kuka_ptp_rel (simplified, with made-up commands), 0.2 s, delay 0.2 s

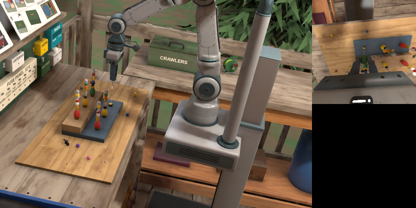R joints -7 8 4 118 -1 54 6, 447 70 180, 0 0 -100, -9 100 0, 23. Torso joints 518. Base. Camera 0 1448 865, 16 -86 -48, -96 -25 14

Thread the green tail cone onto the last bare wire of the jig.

PTP_REL {A1 0.00, A2 0.51, A3 -0.02, A4 0.27, A5 -0.04, A6 -0.79, A7 0.01}
GRIP(0.0)
